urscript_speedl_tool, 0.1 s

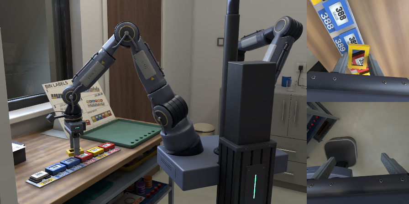R 434 300 1625, 0 100 0, 94 0 34, 110. L -311 460 1179, 1 100 0, -48 0 88, 45. Base. Camera 523, 0 22 98, 100 0 0

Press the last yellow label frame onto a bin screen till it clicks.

speedl(in_tool([0.000, 0.000, 0.000, 0.00, 0.00, 0.00]), a=5) # right
rq_move(0) # right
speedl(in_tool([0.245, -0.108, 0.001, 0.00, -0.01, -0.74]), a=5) # left
rq_move(177) # left
set_base([0.000, 0.000, 0.00])
